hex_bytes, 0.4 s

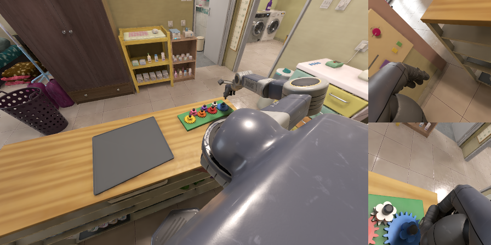R 288 513 688, 0 100 0, 5 0 100, 0, tips 32 57 85, 16 55 126, 5 45 85, -10 42 83, -27 41 80. L -495 545 -198, 0 100 -1, 98 0 -18, 96, tips 15 12 123, 21 -106 124, 4 -106 125, -13 -107 122, -28 -104 102. Base. Head -50 48. Camera 1421, 0 74 67, 100 0 0

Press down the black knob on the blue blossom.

80380081F800800800FFF7F97F17F98008008008038037D78007FF7D480380A7C4800800800800800800000800800800800800800800800800800800800800800800800800800800800
